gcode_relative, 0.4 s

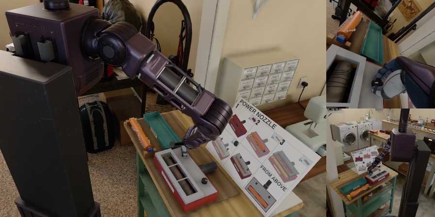R 322 -312 74, 0 0 -100, 93 38 0, 17, tips 13 24 104, 20 53 105, 5 54 105, -8 34 49, -18 33 44. Base. Camera -481 -496 854, 78 29 -56, 37 -93 4

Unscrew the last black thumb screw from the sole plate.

G91 G1 X-0.3 Y0.4 Z-0.3 A-0.2 B-0.1 C47.2 S2.8
M100 (thumb) -0.4 3.1 -1.3
M100 (index) -0.4 0.3 0.5
M100 (middle) 0.1 0.2 -0.3
M100 (ring) 0.0 0.9 -1.0
M100 (little) -0.1 1.0 -0.3
